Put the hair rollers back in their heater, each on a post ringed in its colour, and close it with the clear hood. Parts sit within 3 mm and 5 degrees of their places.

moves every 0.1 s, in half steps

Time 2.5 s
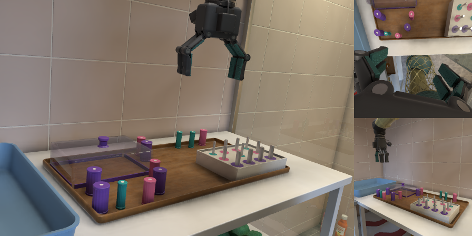C512 R522515430500600500594500535112e626435485

hold
B500500504
B500500516
B500500532
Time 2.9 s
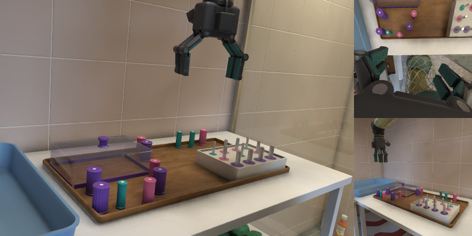C512 R520515427500600500593500538112e624435485

R496502498 B500500546
B500500557
R498500496 B500500565
B500500569
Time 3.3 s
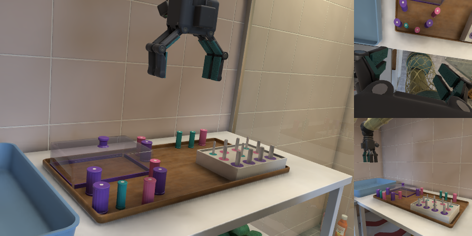C512 R506515406500600500584500554112e600435483

B500500569
B500500567
B500500560
B500500549
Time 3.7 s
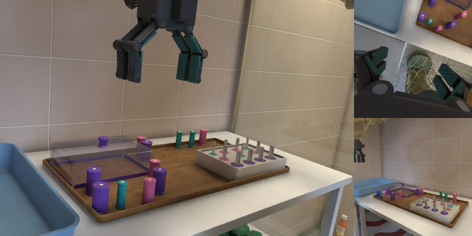C512 R497515382500600501572499569112e573435475

B500500535
R502498502 B500500520
R502498504
hold
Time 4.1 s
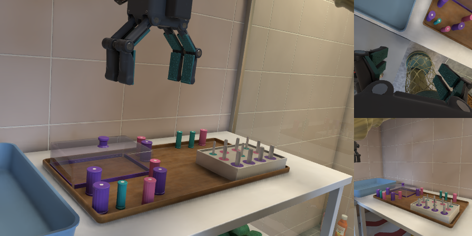C512 R495515376500600501569500573112e564435471

hold
hold
hold
R493512509500498500460
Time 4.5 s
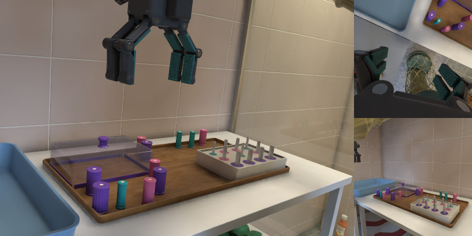C512 R495515376500600500569500573112e564435471

R486526523500494500460
R479542536500482500460
R474552544502472500460
R472556546502466500472
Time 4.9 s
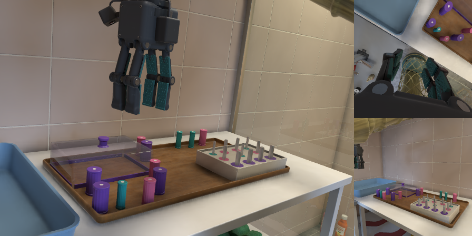C512 R490525384500600501557499582055e563442475

R472556546500466500500
R472556546500466502500
R470556546500464502500
R472556546500464500500
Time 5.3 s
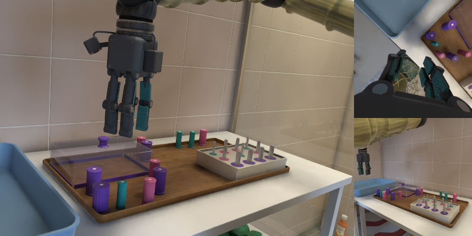C512 R484537394500600500532500595046e562454481

R472556546502466500500
R472556546502466500500
R472556546500464500500
R470556548500464502500
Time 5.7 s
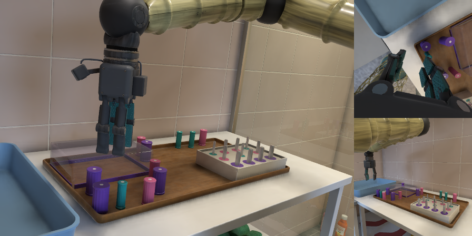C512 R477550405501600500506500600046e561465485

R472556546500466502500
R472556544500470500500
R474554540502474500500
R481548528502486502500
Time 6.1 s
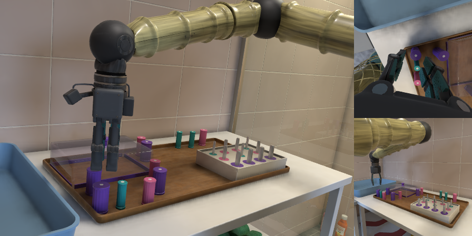C512 R471562414500600501485500599046e561474488

R488538517500496502500
R497524508
R500512502
R500506498
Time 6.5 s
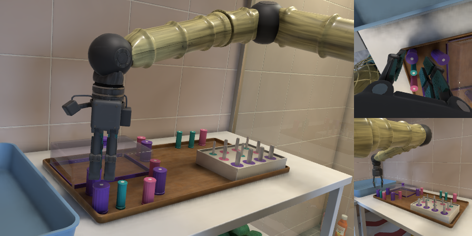C512 R471567416500600500484500599046e561478488

hold
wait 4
R498498498
hold
hold
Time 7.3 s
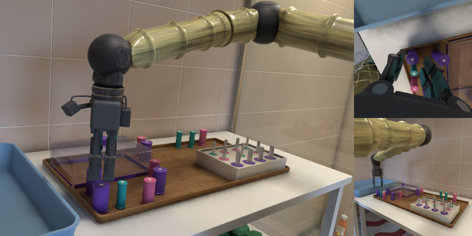C512 R470567415500600500484500599046e560478488

hold
Re497478492
Re494444479
Re491426469
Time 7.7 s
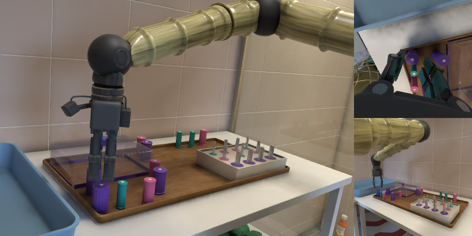C512 R470567415500600500484500599046e560473486

Re491422463
Re492422459
Re492426457
Re490430453
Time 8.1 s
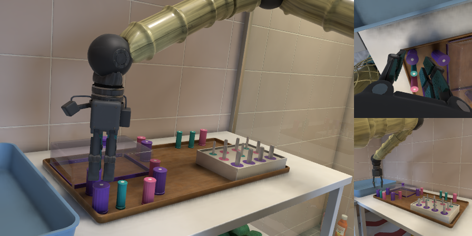C512 R470567415500600500484500599046e558456478

Re490434449
Re491436445
Re491440443
Re491444441
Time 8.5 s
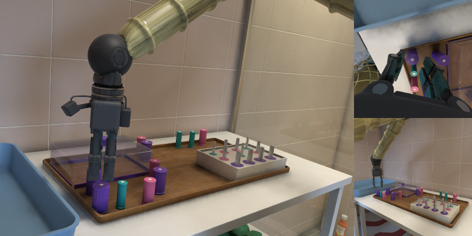C512 R470567415500600500484500599046e556442466

Re491450441
Re491452439
Re490456437
Re493464445
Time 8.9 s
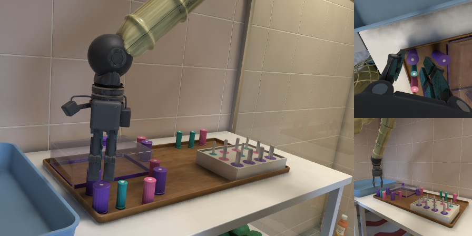C512 R470567415500600500484500599046e554431452

R500500500502500500500
hold
hold
R502512500e497516516
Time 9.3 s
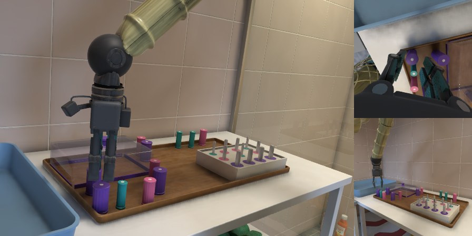C512 R470567415500600501484499599046e553429448

R502526496e493534530
R500538498e491544535
R500540500e491546533
R500530498e494538528
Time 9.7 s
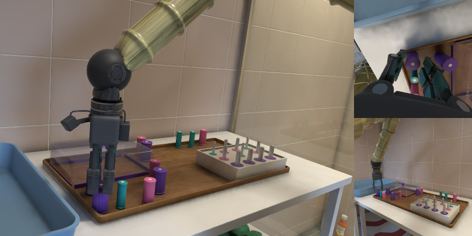C512 R471575415500600501484499599046e552438455

R500518498e496526520
hold
hold
R500500500
R500500500500500500478
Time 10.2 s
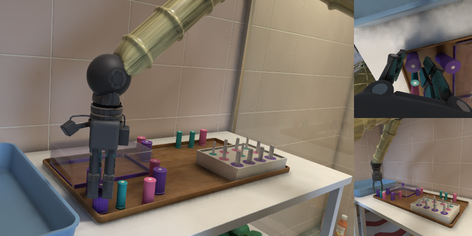C512 R471576415500600501484499599046e551441458

hold
hold
hold
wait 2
R500490500
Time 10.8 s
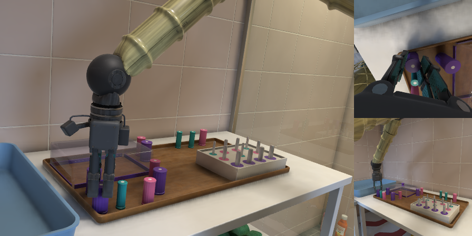C512 R471576415500600501484499599033e551441458

R500472500
R502446500
R502420500e530456505
R511410507e539446507
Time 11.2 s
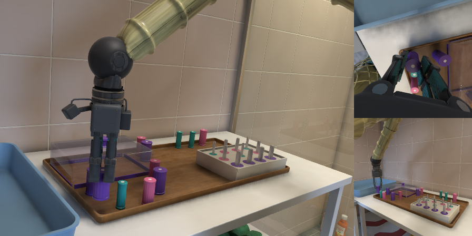C512 R471566415499600501484499599033e555435459

R528412521500502500500e553446519
R549432540500508500500e563448532
R567454558498516498500e571452538
R579476565498522498500e571456538
